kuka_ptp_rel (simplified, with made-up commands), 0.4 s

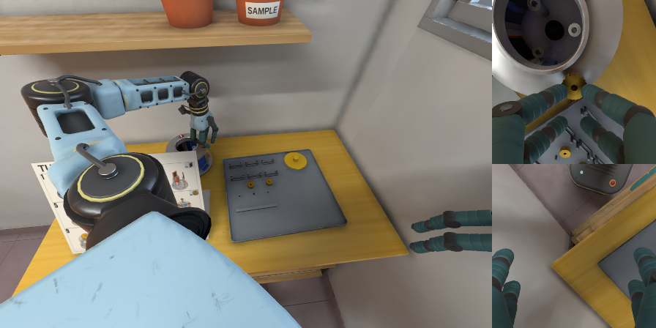R joints -46 147 64 110 -56 80 139, 402 -98 1161, 0 0 -100, -29 96 0, 112, tips 19 -66 131, 19 66 131, -19 66 131, -19 -66 131. L joints 86 100 -100 95 -90 76 15, 339 569 959, 0 0 -100, 94 35 0, 12, tips 19 14 131, 19 -14 131, -19 -14 131, -19 14 131. Torso joints 772. Base. Head 49 50. Camera 103 61 1468, 42 49 -77, 76 -65 0

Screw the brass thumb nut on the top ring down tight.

R: PTP_REL {A1 0.10, A2 -0.02, A3 0.08, A4 -0.03, A5 0.11, A6 0.13, A7 -0.01}
L: PTP_REL {A1 1.16, A2 -1.83, A3 -0.77, A4 -4.42, A5 0.63, A6 0.04, A7 47.84}
SET_torso({t1 -1.0})
